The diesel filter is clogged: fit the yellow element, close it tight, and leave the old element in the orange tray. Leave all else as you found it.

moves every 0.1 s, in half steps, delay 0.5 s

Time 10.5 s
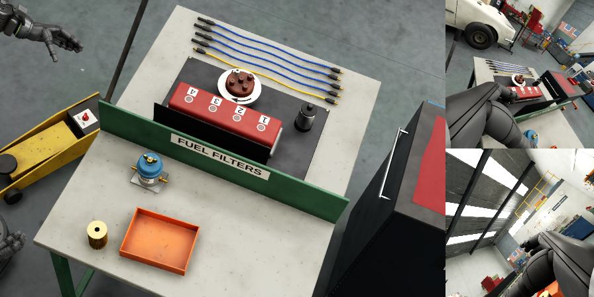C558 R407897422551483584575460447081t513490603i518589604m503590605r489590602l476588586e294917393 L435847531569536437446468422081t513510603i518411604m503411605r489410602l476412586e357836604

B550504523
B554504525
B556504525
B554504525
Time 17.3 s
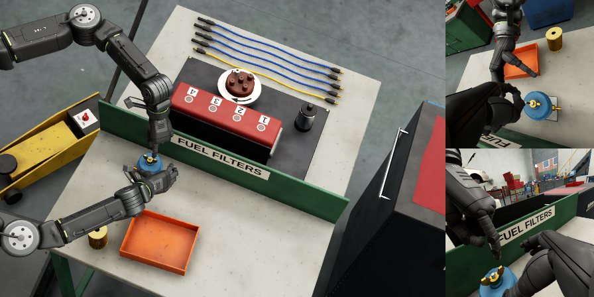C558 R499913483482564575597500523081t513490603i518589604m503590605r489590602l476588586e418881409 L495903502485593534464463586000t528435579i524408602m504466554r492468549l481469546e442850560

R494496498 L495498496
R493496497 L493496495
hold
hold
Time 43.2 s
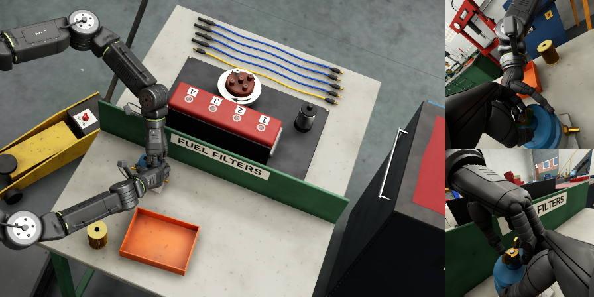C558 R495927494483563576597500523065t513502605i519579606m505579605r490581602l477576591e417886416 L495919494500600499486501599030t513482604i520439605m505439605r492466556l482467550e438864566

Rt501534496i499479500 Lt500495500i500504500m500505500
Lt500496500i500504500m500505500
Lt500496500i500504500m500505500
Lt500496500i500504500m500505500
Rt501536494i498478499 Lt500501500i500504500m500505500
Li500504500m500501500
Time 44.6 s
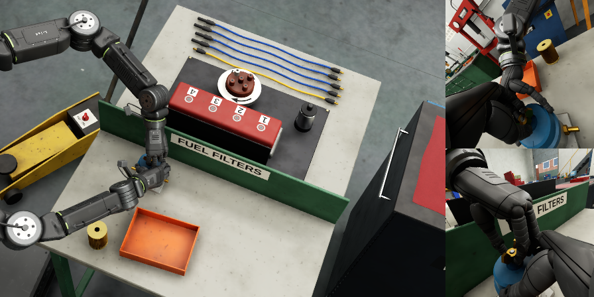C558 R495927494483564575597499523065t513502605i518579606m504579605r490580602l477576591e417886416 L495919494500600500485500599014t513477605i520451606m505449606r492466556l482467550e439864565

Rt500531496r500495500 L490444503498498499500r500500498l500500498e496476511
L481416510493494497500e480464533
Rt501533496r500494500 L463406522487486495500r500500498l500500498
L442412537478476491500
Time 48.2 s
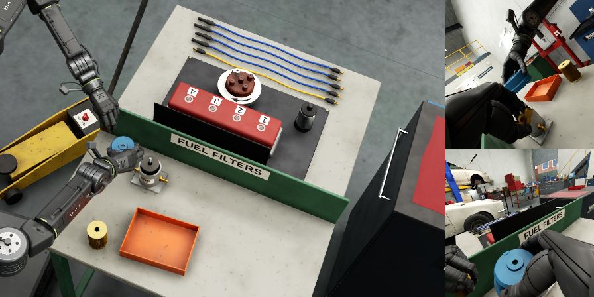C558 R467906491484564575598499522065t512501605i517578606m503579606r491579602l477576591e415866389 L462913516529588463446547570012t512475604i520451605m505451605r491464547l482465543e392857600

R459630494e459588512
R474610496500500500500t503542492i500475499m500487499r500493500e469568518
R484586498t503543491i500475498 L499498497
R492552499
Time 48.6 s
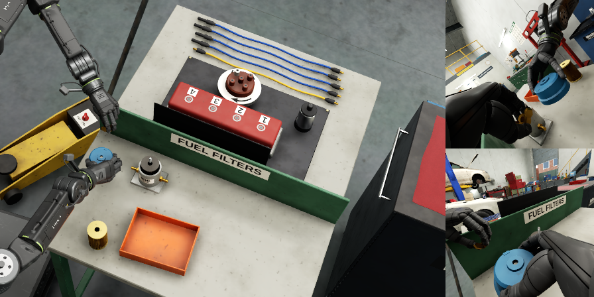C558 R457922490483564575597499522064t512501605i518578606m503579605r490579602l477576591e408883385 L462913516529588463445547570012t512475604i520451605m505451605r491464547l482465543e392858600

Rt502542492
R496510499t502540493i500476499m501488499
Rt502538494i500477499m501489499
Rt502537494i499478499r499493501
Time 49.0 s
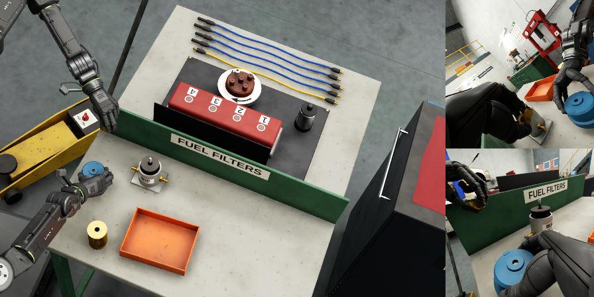C558 R452942489483563575597499523064t513501605i518578606m503578605r490579602l477576591e402895387 L462913516529588463445547570012t512475604i520451605m505451605r491464547l482465543e392858600

hold
Rt501528497i500484500m500492499r499495501 Lt501491498i499502500
Rt500510501i500495501m500497500r500498500
Rt499500500i501501500m500501500r501500500
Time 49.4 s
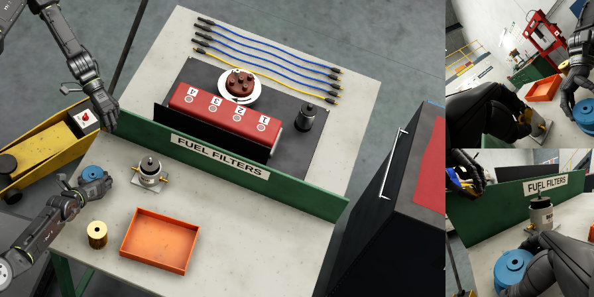C558 R451944489483563575597499523064t513501605i518578606m503578605r490579602l477576591e401897387 L462913516529588463445547570012t512475604i520451605m505451605r491464547l482465543e392858600

Rt500499500i500501500m500502500r501501500
Rt500499500i500502500m500502500r501502500l500501500
Rt500499500i500502500m500503500r500503500l500502499
Rt500495500i500505500m500505500r500506500l500507497
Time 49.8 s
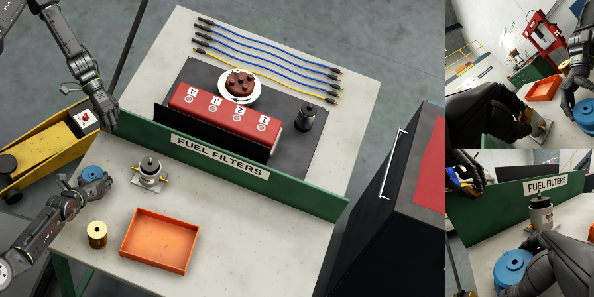C558 R451944489483564575597499523066t513499605i518579606m503579605r489579602l477576591e401897388 L462913516529588463445547570012t513474604i520450605m505451605r491464547l482465543e392858600

Rt500492499i500507499m500508500r499509500l500510495 Lt499492498i500504499m500504499
R500496496i500506499m500507500r499506500
R503474482r499503500l499508496
R507446466r500501500
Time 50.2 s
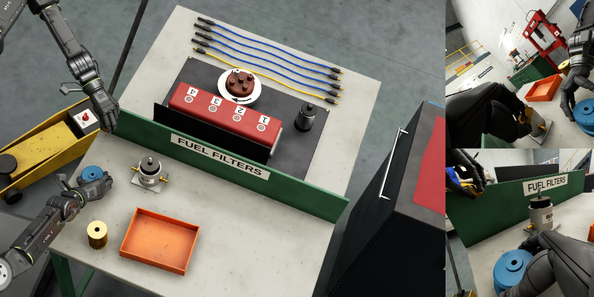C558 R451944489483564575597499523072t513497604i518581606m503582605r490582602l477577591e401897387 L462913516529588463445547570012t513474604i519450606m505451605r491464547l482465543e392858600

R517412457
R530388458498500499500
R542372471i500502499e544376477
R555366487496500500500e552360495
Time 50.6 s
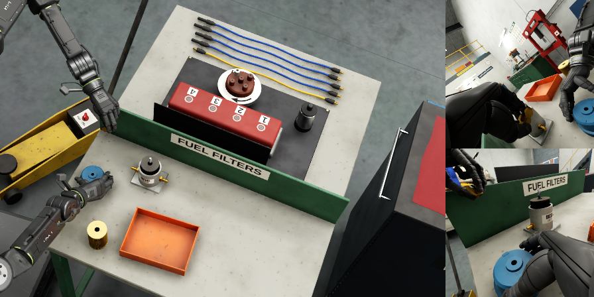C558 R452943489483564575597499523081t513490603i518587605m503589606r489589602l477585587e401896387 L462913516529588463445547570012t512474604i520450606m506450606r491464547l482465543e392858600

R567370499494500500500e560344522
R582382505494498500500e558334543
R605412506492500499500e555370563
R624446507491502496500e543444571
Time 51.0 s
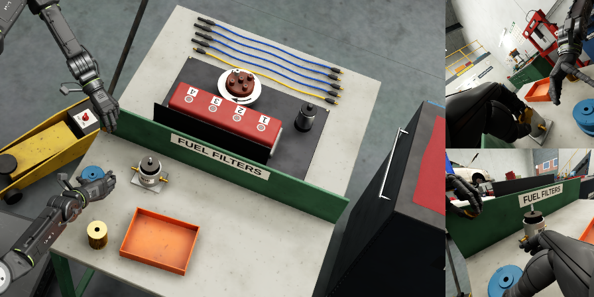C558 R457926482483564575597499523081t513489603i518587605m503590606r490590602l477588585e405883381 L462913515529588463446547570012t512474604i520450605m506450606r491464547l482465543e392858600

R633488508491502496500e536526581
R629526511491500496500
R611552508492500499500
R588564505 Lt501492498i499503499m499505498
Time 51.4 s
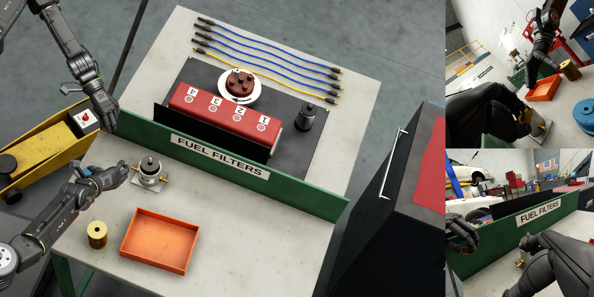C558 R471910483483567572597500523081t513489603i518586605m503590606r490590602l477588585e414860385 L462913516529588463445547570012t512474604i520450605m506450606r491464547l482465543e392857600

R555552503
hold
hold
hold
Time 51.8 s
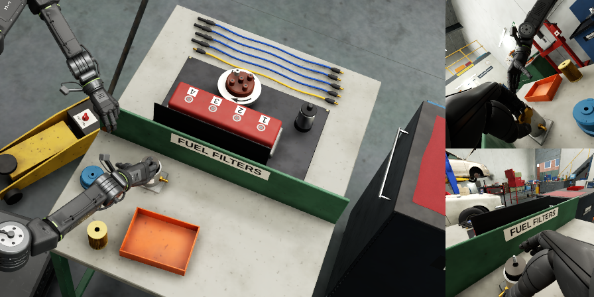C558 R489911484484571569597499524081t513489603i518586605m503590606r490590602l477588585e419866399 L462913516529588463445547570012t512474604i520450605m506450606r491464547l482465543e392857600

R498502499
hold
hold
hold
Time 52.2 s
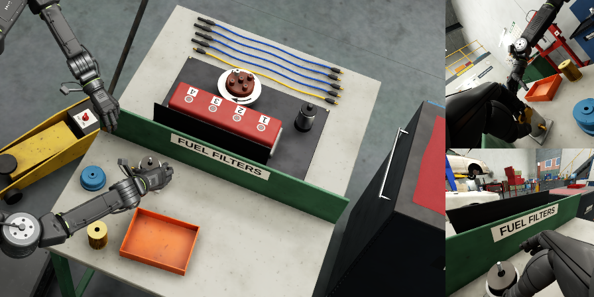C558 R496917485484572568597500523081t513489603i518586605m503590606r490590602l477588585e420873407 L462913516529588463445547570012t512474604i520450606m505451606r491464547l482465543e392857600

Rr500498500
Ri501504499m501500500r500483501l500493504
Ri502504499r500456489l503469505
Ri502503499m502500500r502448464l506448489
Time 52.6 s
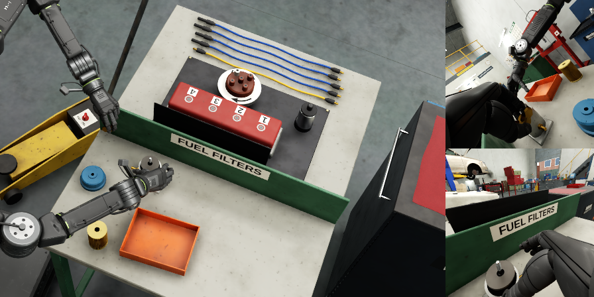C558 R496918485484572568597500523081t513489603i518586605m503590606r490590602l477588585e420874407 L462913516529588463445547570012t512474604i520450606m505451606r491464547l482465543e392857600

Rr502465456l505455466
Rr502488469l504478461
hold
hold
R493520519t500502501i500495501m500497500r500501497l500501497
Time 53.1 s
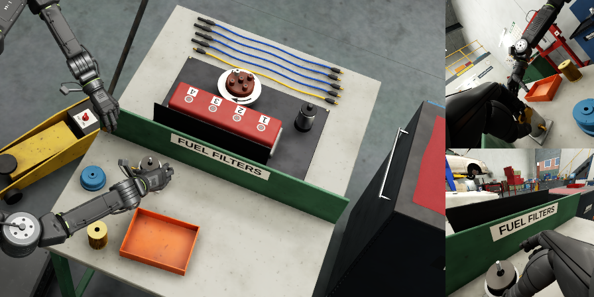C558 R496918485484572568597500523081t513489603i519589604m504590606r490545589l478554590e420874407 L462913516529588463445547570012t512474604i520450606m505451606r491464547l482465543e392857600

R489542539t500505501i500493501m500495500
R484554550
R486550546t500505501m500496500r500500499
R490532530m500497500
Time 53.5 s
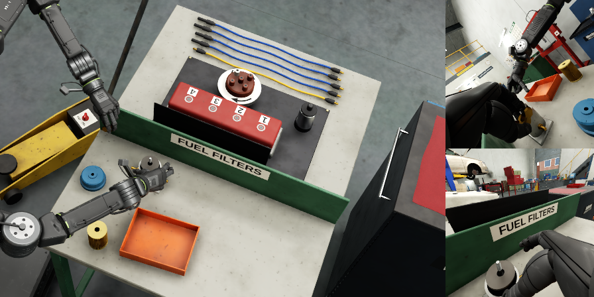C558 R496918485484572568597500523081t513489603i520589604m505590606r492533559l482532552e420874407 L462913516529588463445547570012t512474604i520450606m505451606r491464547l482465543e392857600

R491516516
hold
hold
hold
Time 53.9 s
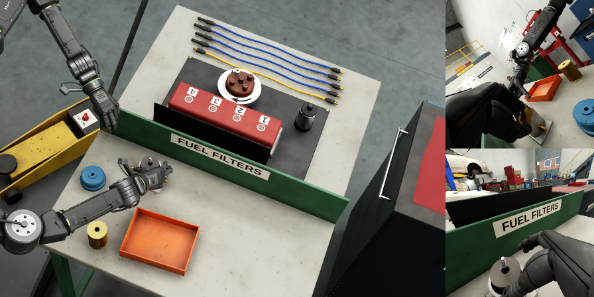C558 R495925491484572568597500523077t513494604i520582605m505584605r492534556l482533550e420878413 L462913516529588463445547570012t512474604i520450606m505451606r491464547l482465543e392857600

Rt500504501i500496501m500496500r500500499
Rt500499499i500497500m500498500r499500500
Rt500504499i500492500m500493500r499500500
Rt500508499i500490500m500489500r500500501
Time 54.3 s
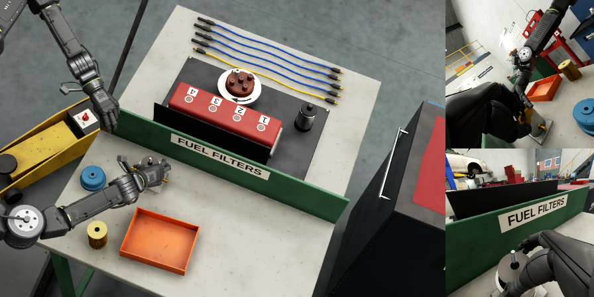C558 R495927493484572568597500523073t513496605i520582605m505583605r492534556l482533550e420879415 L462913516529588463445547570012t512474604i520450606m505451606r491464547l482465543e392857600

Rt500510500i500491500r501500500
Rt500504500i500496500m500495500
Rt500504500i500501500m500500499
R496498499t500505500i500498500m500497499
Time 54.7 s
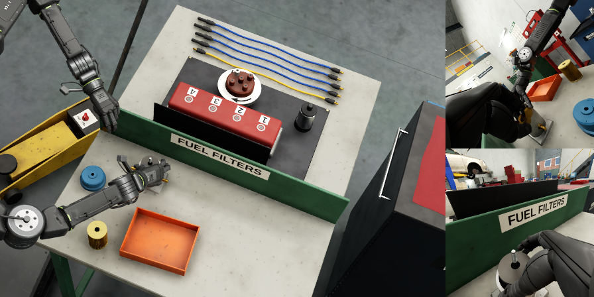C558 R494927494484572568597500523067t513499605i520577606m505579606r491534555l482533550e420879415 L462913516529588463445547570012t512474604i520450606m505451606r491464547l482465543e392857600

Rt500511500i500495500m500494499r500500498l500500498
Rt500514499i499492499m500491499
Rr500500497l501500498
R496494499t501515498i499492499m500491498l501500498 Lt499492497m500505497
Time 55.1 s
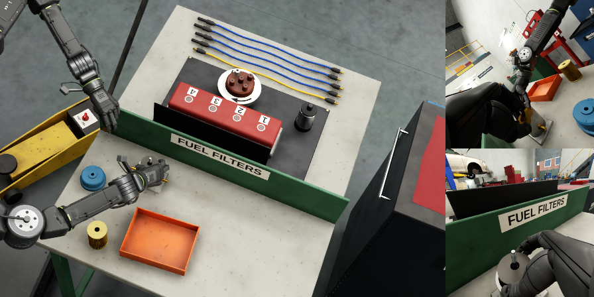C558 R495927493484572568597500523052t513507605i520571606m505571605r492534555l482533550e420879415 L462913516529588463446547570012t512474604i520450606m505451606r491464547l482465543e392857600

R496476499m500492499r500500498
R496450499i500493500r499500498l500500498
R496416499r499500498l500500498e512438477
R496388499
R496368499r500500498l500500498
R494358498
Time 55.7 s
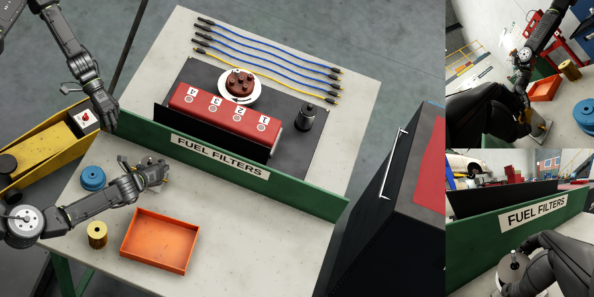C558 R495927494484572568597500523050t513507605i520569605m505570605r492534552l483533547e420879415 L462913516529588463445547570012t512474604i520450605m505451605r491464547l482465543e392857600

R494362498
R495378491500500500500r500501499l500501499e501426486
R499426465500508500500
R505478433500516500500
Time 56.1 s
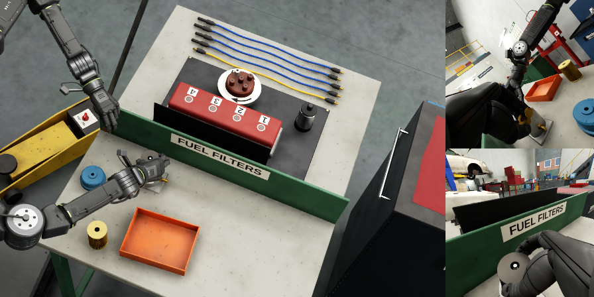C558 R495915493484572568597500523050t513507604i520570606m505570605r491534550l482533545e422868411 L462913516529588463446547570012t512475604i520450605m505451605r491464547l482465543e392858600

R510524399500524500500
R512546378500528500500r500501499l500501499
R514556368500530500500e473500427
R512560367500532500500e473500433
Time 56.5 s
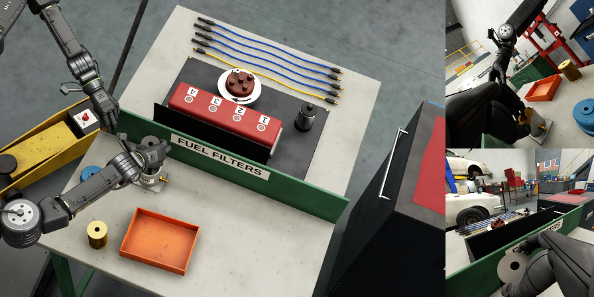C558 R495895493485572568597500522050t513507604i520570606m505570605r492534548l482534544e422856407 L462913516529588463445547570012t512475604i520450605m505451605r491464547l482465543e392857600

R512560367500532500500e473500439
R512562367502532501500e475504445
R513566370500530500500e475508454 Lt501492498
R510574377500528500500e477526461
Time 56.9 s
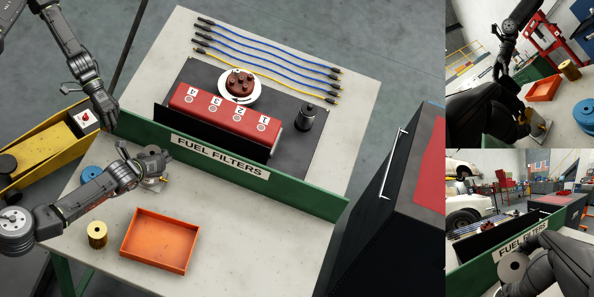C558 R497897478493572569599500510050t513507604i520570606m505570605r492535548l482535543e419855396 L462913516529588463446547570012t512475604i520450605m505451605r491464547l482465543e392857600

R509588402500524500500e483550474
R503600432500516500500
R500596461500510500500
R499578482e496566509
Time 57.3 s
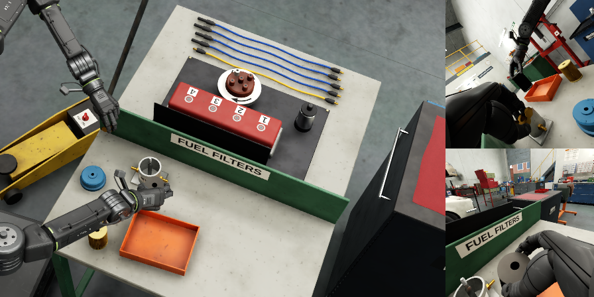C558 R500907458505572570600500493050t513507604i520570606m505570605r492535547l481535542e415855387 L462913516529588463445547570012t512475604i520450605m505451605r491464547l482465543e392858600

R498550495e498550510
R497526497
hold
hold
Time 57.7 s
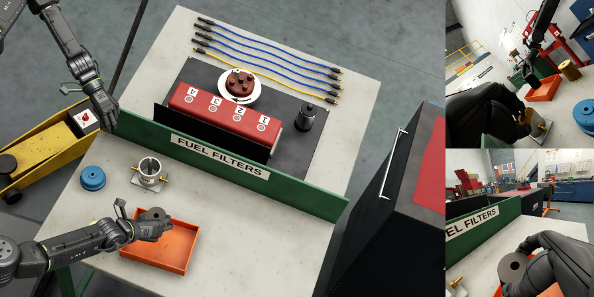C558 R502921443513571569598500481050t513507604i520570606m505570605r492535547l481535542e412863384 L462913515529588463445547570012t512475604i520450605m505451605r491464547l482465543e392857600

hold
hold
hold
hold
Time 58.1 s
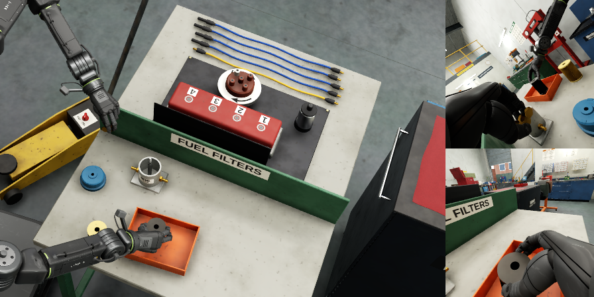C558 R503929442514571569598500480050t513507604i520570606m505570605r492535547l481535542e412869385 L462913516529588463445547570012t512475604i520450605m505451605r491464547l482465543e392857600

R495498502
hold
hold
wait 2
Rt500507500i499496500m500496500
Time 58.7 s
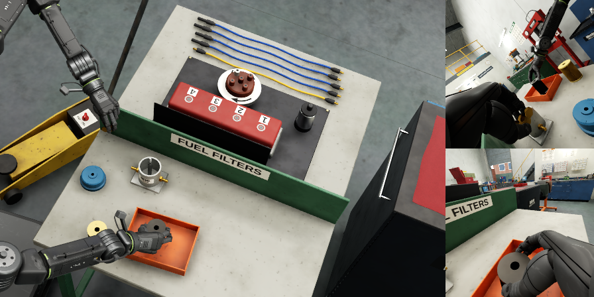C558 R503929442514572568598500480050t513507604i520570606m505570605r492535547l481535542e412869385 L462913516529588463445547570012t512475604i520450605m505451605r491464547l482465543e392857600

Rt501500500i500499500m500499500 Lt500492498i499504498
Rt500499500i500501500m500501500
Rt500499500i500502500m500502500 Lm501504499
Rt500499500i500503500m500503500
Rt500498500i500503500m500503500
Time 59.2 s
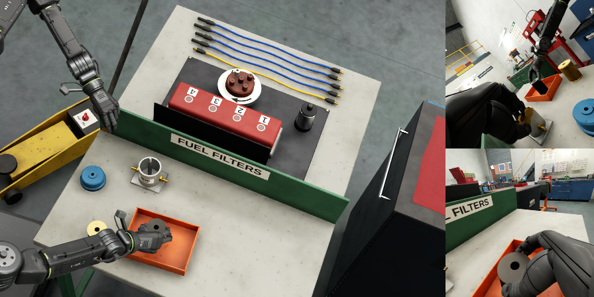C558 R503929442514572568598500480051t513507604i520570606m505570605r492535547l481535542e412869385 L462913516529588463445547570012t512475604i520450605m505451605r491464547l482465543e392857600

Rt500493500i500508500m500508500r500499503l500499503
R494496498t500489500i500511500m500511500
R491478486r500498504l501498505 Li500503500m499504498
R483460472t500496500r500500505l500500503
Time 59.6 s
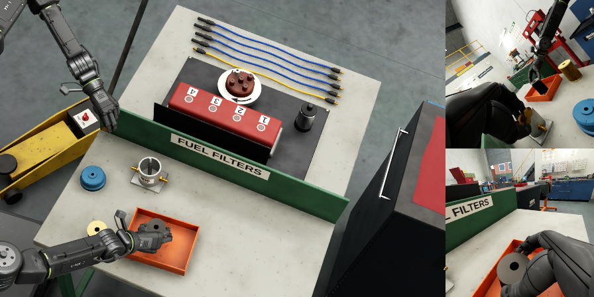C558 R503929442514571568598500480055t513505604i520572606m505573605r492535547l481535542e412869385 L462913516529588463445547570012t512475604i519451605m506451605r491464547l482465543e392857600

R459450462r500500504l500500502e470460445
R430450459l500500501e449466424
R400466464497500501500r500500502l501499502e430490412
R382478472
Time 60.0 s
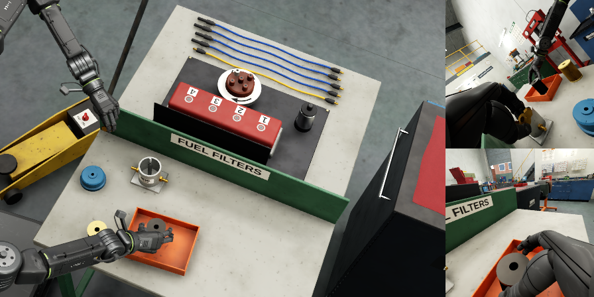C558 R502928441514572568598500480077t513494605i520584606m505583606r492533551l482533547e412869384 L462913516529588463445547570012t512475604i520450605m506451605r491464547l482465543e392857600

R371490478
R369494482498498499500l500500501
R369498482
R371498483498498499500
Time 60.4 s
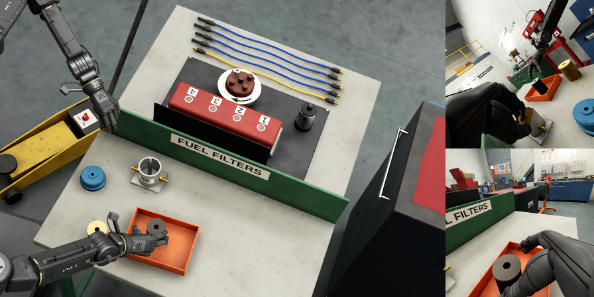C558 R492922435514572568598500479077t513494605i520584606m505584605r492534555l482533549e405865374 L462913515529588463446547570012t512475604i520450606m505451605r491464547l482465543e392858600

R383500486
R399500488e429502463
R432502492e453500477
hold
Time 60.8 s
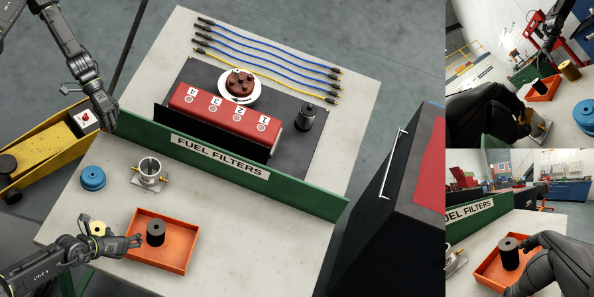C558 R473921432514573567598500479077t513494605i520584606m505584605r492534556l482533550e390869361 L462913515529588463446547570012t512475604i520450606m505451605r491464547l482465543e392858600

R484502498499500502500
hold
hold
hold
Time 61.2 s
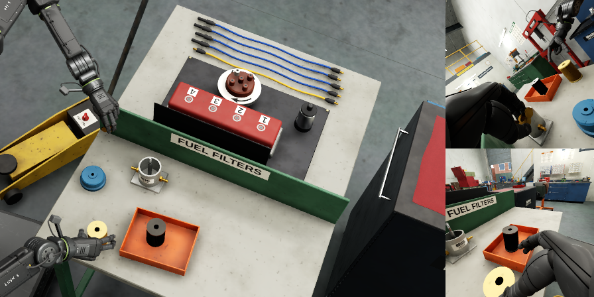C558 R459921430514573566598499479077t513494605i520584606m505584605r492534556l482533550e378871355 L462913515529588463446547570012t512475604i520450606m505451605r491464547l482465543e392858600

R503522520t500502500i500498500m500498500
R510544540t500504501i500499500r500500499
R512556550t500501500r499500500
R511550548t500503500i500499500m500498500r500500499
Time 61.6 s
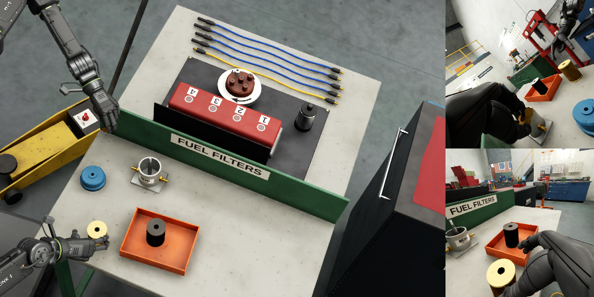C558 R458921430514574566598500479077t513494605i520584606m505584605r492534556l482533550e377871354 L462913515529588463445547570012t512475604i520450606m505451605r491464547l482465543e392858600

R506534533t500509501i500496501m500496500r500500498l500500498
Rt499500500i499500500m500499500r501500500l501500500
R498506506t500497499i500501499m500502500r500500501
Rt500495499l500500501
hold
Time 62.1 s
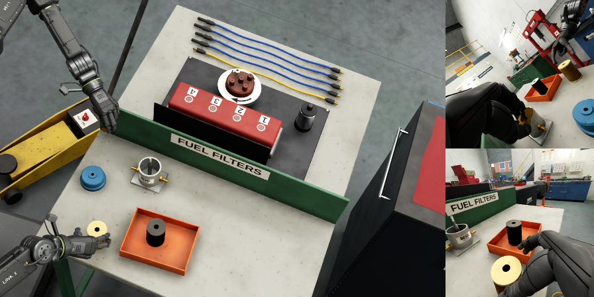C558 R459928436513574566598500480072t513497605i520582606m505582605r491534555l482533550e381878358 L462913515529588463445547570012t512475604i520450606m505451605r491464547l482465543e392858600

hold
hold
Lt501492498i499504498
R501500498
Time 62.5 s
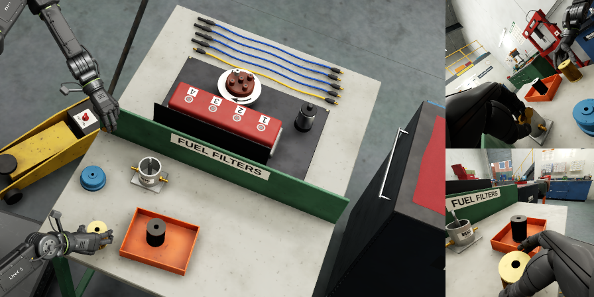C558 R460931438514574566598500479070t513498605i520581605m505581605r492534555l483533550e382880360 L462913515529588463446547570012t512475604i520450606m505451605r491464547l482465543e392858600

hold
hold
hold
hold
Rt500502500i500496501m500498500
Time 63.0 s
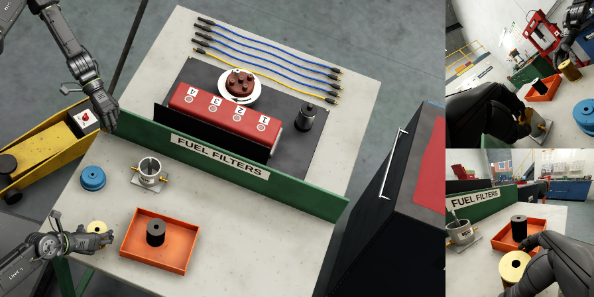C558 R460931438514574566598500479073t513497605i520582605m505582605r492534556l482533550e382880360 L462913515529588463445547570012t512475604i520451605m505451605r491464547l482465543e392858600

Rt500508500i500490501m500492500
Rt500511500i500487500m500488500
Rt500510500m500489500
Rt500503500i500501500m500498500
Rt500508500i500499500m500498499r500500498l500500498
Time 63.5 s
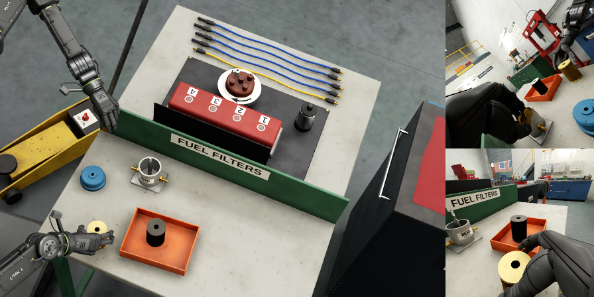C558 R460931438514574566598500479072t513497605i520581605m505582605r492534556l482533550e382880360 L462913515529588463445547570012t512475604i519451605m505451605r491464547l482465543e392858600

Rt500514499i499495500m500495499
Rm500493499r500500497l501500498
Rt501514499i499492500m500491499l501501498
Rt501514498i500491499m500490498r500500498
